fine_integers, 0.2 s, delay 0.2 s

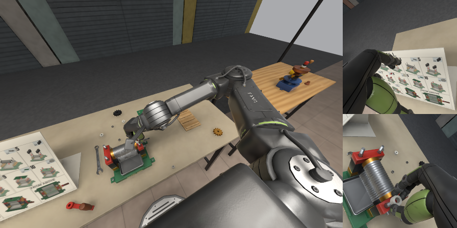R 381 -27 993, 0 4 -100, 83 56 2, 12, tips 14 31 125, 24 58 126, 6 59 125, -10 43 56, -22 42 51. L 413 336 1153, 0 0 -100, -83 -56 -1, 96, tips 15 10 123, 24 -103 125, 6 -104 125, -10 -40 66, -21 -40 59. Base. Head -28 47. Camera 93 -37 1422, 60 -32 -73, -47 -88 0
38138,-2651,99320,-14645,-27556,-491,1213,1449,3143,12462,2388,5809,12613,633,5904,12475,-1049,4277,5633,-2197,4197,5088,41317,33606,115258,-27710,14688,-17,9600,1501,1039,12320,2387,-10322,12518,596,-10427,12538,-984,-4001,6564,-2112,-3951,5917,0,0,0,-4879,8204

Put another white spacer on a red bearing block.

38777,-3509,99225,-15523,-27177,-484,0,1617,4233,12174,2232,5100,12386,621,5531,12315,-1069,4295,5623,-2155,4199,5070,41329,33657,115248,-27701,14688,-16,9600,1505,1040,12318,2313,-10430,12439,594,-10512,12516,-993,-4022,6543,-2082,-3955,5923,-8,12,3,-4881,8203
